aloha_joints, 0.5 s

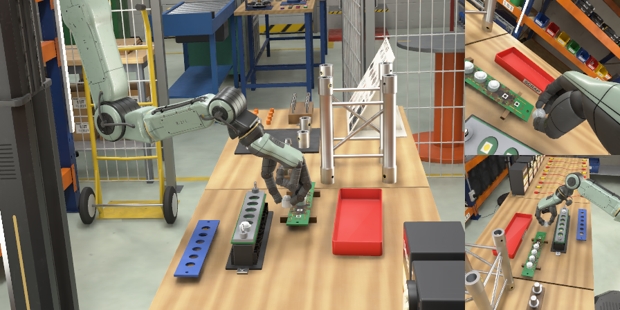R joints 29 7 100 16 -73 -25, 574 -193 91, 0 1 -100, 100 -7 0, 18, tips 20 38 148, 30 75 150, 8 75 149, -13 49 69. Torso joints 741. Camera 617 -1909 736, -9 95 -30, 100 8 -6
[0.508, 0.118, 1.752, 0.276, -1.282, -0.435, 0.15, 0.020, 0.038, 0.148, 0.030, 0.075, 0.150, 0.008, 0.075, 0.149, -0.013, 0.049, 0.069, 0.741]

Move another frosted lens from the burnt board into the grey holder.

[0.754, 0.160, 1.727, 0.409, -1.380, -0.672, 0.03, 0.020, 0.047, 0.145, 0.029, 0.069, 0.148, 0.007, 0.071, 0.148, -0.013, 0.051, 0.067, 0.741]
